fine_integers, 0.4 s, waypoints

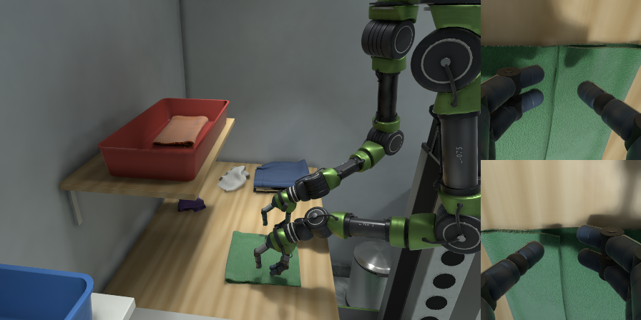R 416 -79 55, 37 0 -93, -93 -1 -37, 28, tips 0 -23 145, 12 22 147, -12 22 147. L 421 144 54, 37 1 -93, 93 8 37, 28, tips 0 23 146, 12 -22 146, -12 -22 146. Base. Camera 392 937 806, 13 -89 -43, -99 -14 0
41584,-7858,5475,-20268,20014,-3955,2813,0,-2329,14534,1151,2199,14679,-1152,2189,14676,42064,14363,5352,19277,20893,3802,2831,0,2313,14554,1152,-2245,14639,-1151,-2211,14642,0,0,0

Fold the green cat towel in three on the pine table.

41565,-7795,12724,-20264,20012,-3963,2809,0,-2363,14526,1152,2213,14709,-1151,2180,14682,42077,14337,12668,19270,20894,3806,2789,0,2289,14548,1152,-2214,14630,-1151,-2251,14606,-8,-2,0
